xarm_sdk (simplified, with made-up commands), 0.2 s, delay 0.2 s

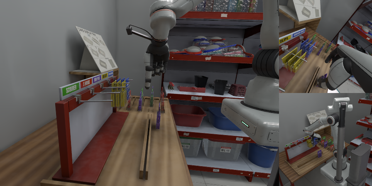R 547 -64 234, 7 0 -100, 1 -100 0, 48, tips 21 19 177, 21 115 178, 9 62 105, -14 57 94, -30 56 85. Base. Camera 518 644 356, 9 -97 -24, -99 -10 4
arm.set_servo_cartesian([546.8, -63.6, 234.5, 179.8, -4.3, 0.6])
arm.set_gripper_position(299)
arm.move_thumb(21.2, 18.7, 177.0)
arm.move_index(21.3, 114.5, 178.3)
arm.move_middle(9.2, 61.6, 105.2)
arm.move_ring(-13.9, 57.0, 93.6)
arm.move_little(-30.2, 55.6, 84.7)
base.move(0.0, 0.0, 0.0)

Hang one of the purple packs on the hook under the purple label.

arm.set_servo_cartesian([484.7, -70.8, 176.4, 179.7, -3.6, 0.1])
arm.move_thumb(21.3, 18.9, 177.0)
arm.move_index(21.4, 115.2, 178.3)
arm.move_middle(9.3, 61.5, 104.7)
arm.move_ring(-13.9, 56.9, 93.6)
arm.move_little(-30.6, 55.9, 84.3)
base.move(-0.1, -0.1, 0.0)
